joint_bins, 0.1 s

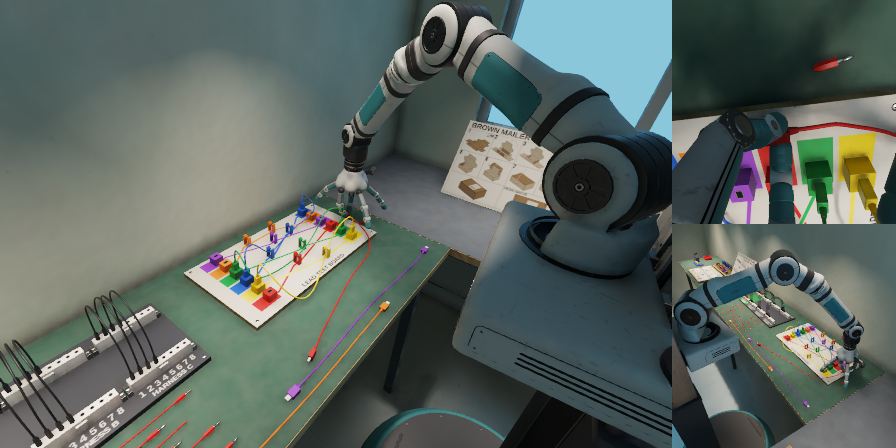R joints 32 62 77 0 42 -145, 596 -329 808, 0 0 -100, -39 92 0, 78, tips 0 -9 147, 111 -36 129, 69 94 130, -10 10 148, -110 -36 130. Torso joints 735. Base. Camera 162 532 1367, 41 -74 -54, -85 -52 7

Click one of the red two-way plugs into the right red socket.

128 129 128 128 127 128 101 128 128 128 128 128 128 128 128 128 131 127 127 128 128 128 128 128 128 128
